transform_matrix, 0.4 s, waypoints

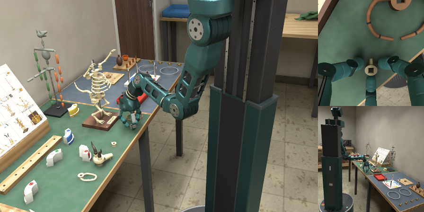R 107 -434 796, 0 0 -100, -64 77 0, 29, tips 0 -22 153, 19 11 153, -20 12 153. Base. Camera 760 601 1592, -54 -68 -50, -77 64 -4
matrix: -0.767 -0.642 -0.005 0.107 -0.642 0.767 -0.001 -0.434 0.004 0.002 -1.000 0.796; gripper: 0.029; thumb: 0.000 -0.022 0.153; index: 0.019 0.011 0.153; middle: -0.020 0.012 0.153
base: 0.000 0.000 0.000

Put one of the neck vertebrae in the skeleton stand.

matrix: -0.767 -0.642 -0.004 0.107 -0.642 0.767 -0.001 -0.435 0.004 0.002 -1.000 0.796; gripper: 0.003; thumb: 0.000 -0.012 0.153; index: 0.011 0.006 0.153; middle: -0.012 0.007 0.153
